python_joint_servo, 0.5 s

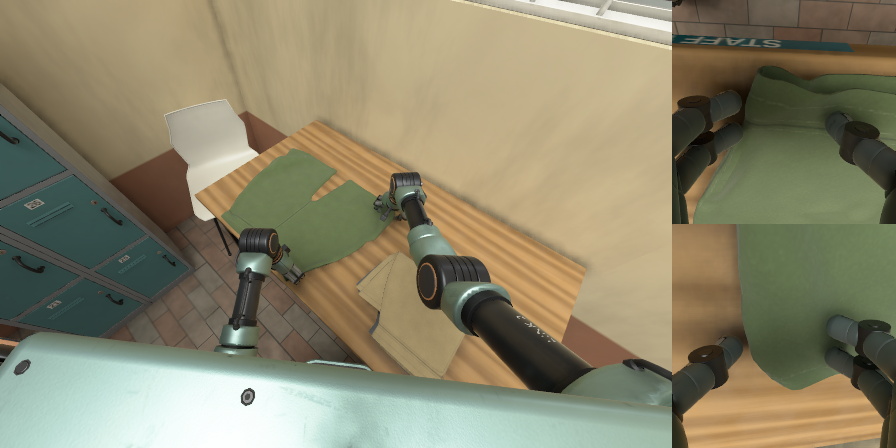R joints 41 -10 40 -10 -64 -53, 679 -132 23, 31 1 -95, 45 88 15, 54, tips 0 -36 145, 12 35 146, -12 35 146. L joints -6 -6 107 1 -92 -127, 420 187 21, 15 -11 -98, 59 80 0, 54, tips 0 36 145, 12 -35 147, -12 -35 147. Torso joints 791. Base. Camera 125 8 741, 56 6 -83, 10 -99 0
right.servo_j([0.721, -0.179, 0.696, -0.174, -1.114, -0.928])
right.gripper.move(0.054)
right.move_thumb(0.000, -0.036, 0.145)
right.move_index(0.012, 0.035, 0.146)
right.move_middle(-0.012, 0.035, 0.146)
left.servo_j([-0.104, -0.097, 1.873, 0.019, -1.612, -2.223])
left.gripper.move(0.054)
left.move_thumb(0.000, 0.036, 0.145)
left.move_index(0.012, -0.035, 0.147)
left.move_middle(-0.012, -0.035, 0.147)
torso.move(0.791)
base.move(0.000, 0.000, 0.000)

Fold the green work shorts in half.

right.servo_j([0.728, -0.178, 0.669, -0.173, -1.096, -0.924])
right.move_thumb(0.000, -0.034, 0.145)
right.move_index(0.012, 0.033, 0.146)
right.move_middle(-0.012, 0.033, 0.146)
left.servo_j([-0.104, -0.095, 1.859, 0.021, -1.598, -2.223])
left.move_thumb(0.000, 0.034, 0.145)
left.move_index(0.012, -0.033, 0.146)
left.move_middle(-0.012, -0.033, 0.147)
